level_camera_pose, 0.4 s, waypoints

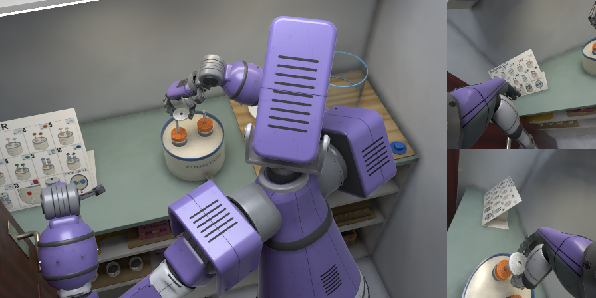R -162 1046 984, -1 100 1, -92 -1 38, 44, tips 15 17 124, 24 75 125, 6 76 125, -10 43 57. L -410 995 605, 0 100 0, 61 0 -80, 96, tips 15 12 123, 21 -106 124, 4 -106 125, -13 -107 122. Base. Camera 1307, -2 78 63, 100 3 0
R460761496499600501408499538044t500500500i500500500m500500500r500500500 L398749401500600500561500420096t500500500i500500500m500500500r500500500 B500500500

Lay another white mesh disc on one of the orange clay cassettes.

R455766496498600501408498539030t501508499i499496500m500497499r500499500
